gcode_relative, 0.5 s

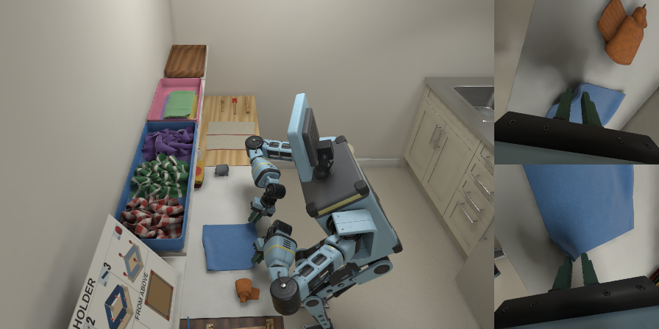R 412 -79 46, 49 2 -87, 87 -3 49, 18. L 410 157 44, 46 3 -89, 86 23 45, 18. Base. Camera 520 1128 1348, -5 -78 -62, -100 5 2

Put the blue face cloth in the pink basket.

T1 G91 G1 X-4.9 Y-18.3 Z7.9 A0.2 B-0.3 C-0.3 S31.0
T2 G91 G1 X-0.4 Y19.5 Z9.9 A0.2 B0.7 C0.9 S31.5
